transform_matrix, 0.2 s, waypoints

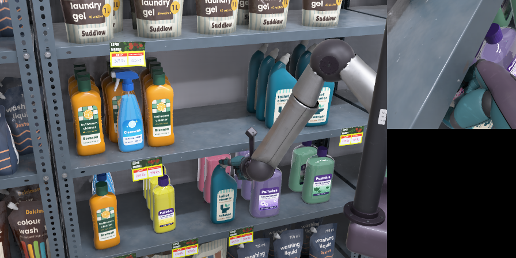R 194 591 222, 19 91 -38, 90 -31 -31, 8, tips 25 30 124, 16 61 125, 7 45 62, -10 43 56, -22 42 51. Camera -956 140 898, 82 41 -41, 44 -90 0
matrix: 0.400 0.897 0.186 0.194 0.282 -0.314 0.907 0.591 0.872 -0.310 -0.379 0.222; gripper: 0.008; thumb: 0.025 0.030 0.124; index: 0.016 0.061 0.125; middle: 0.007 0.045 0.062; ring: -0.010 0.043 0.056; little: -0.022 0.042 0.051

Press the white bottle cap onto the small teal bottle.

matrix: 0.409 0.898 0.164 0.194 0.314 -0.307 0.898 0.591 0.857 -0.316 -0.407 0.222; gripper: 0.000; thumb: 0.019 0.067 0.107; index: 0.023 0.025 0.105; middle: 0.007 0.045 0.063; ring: -0.010 0.044 0.056; little: -0.021 0.041 0.052
